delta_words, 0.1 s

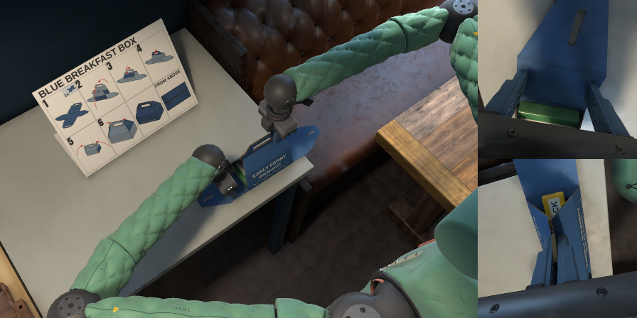R 120 1258 780, 0 100 1, 58 0 -81, 4. L -18 1371 680, 21 97 15, -58 0 81, 70. Camera 1387, 1 87 49, 100 -1 0

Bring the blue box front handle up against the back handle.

R right 1 up 1 away 1 tipaway 0 close 4 L down 6 near 1 tipaway 0 open 1
